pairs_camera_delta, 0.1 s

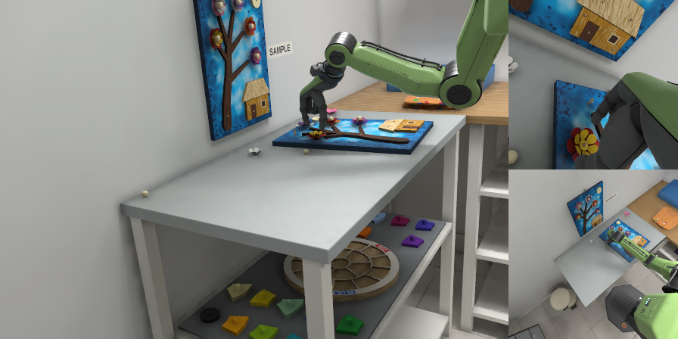R 162 -126 1309, 10 94 33, -52 -23 82, 28, tips 15 17 124, 15 77 125, 6 44 74, -10 40 66. Base. Camera 379, -10 -94 -32

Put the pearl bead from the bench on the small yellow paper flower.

position x=-13 y=+9 z=-26 rotation rx=-1.0 ry=-5.1 rz=-1.9 grip=-7 thumb thumb_x=+0 thumb_y=+5 thumb_z=+0 index index_x=+0 index_y=-5 index_z=+0 middle middle_x=+0 middle_y=+0 middle_z=-1 ring ring_x=+0 ring_y=+0 ring_z=+0 | base forward=+0 left=+0 turn_left=+0.0
